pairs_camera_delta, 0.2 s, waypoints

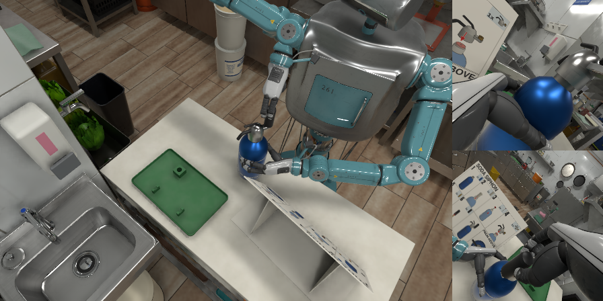R 134 -121 928, -4 62 78, -45 68 -57, 24, tips 15 27 124, 24 67 125, 7 66 125. L 97 5 1070, -68 -54 49, 73 -57 38, 94, tips 15 10 124, 21 -100 125, 4 -99 127. Camera 1030, 2 -55 -83

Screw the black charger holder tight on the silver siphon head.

R: position x=+2 y=+2 z=+1 rotation rx=-0.1 ry=+3.9 rz=+5.8 grip=-15 thumb thumb_x=+0 thumb_y=+5 thumb_z=-1 index index_x=-1 index_y=-3 index_z=-1 middle middle_x=-1 middle_y=-1 middle_z=-1 | L: position x=+0 y=+0 z=+0 rotation rx=-0.1 ry=-0.2 rz=+0.1 grip=-15 thumb thumb_x=-2 thumb_y=-38 thumb_z=+3 index index_x=-1 index_y=+21 index_z=+3 middle middle_x=+0 middle_y=+18 middle_z=+0
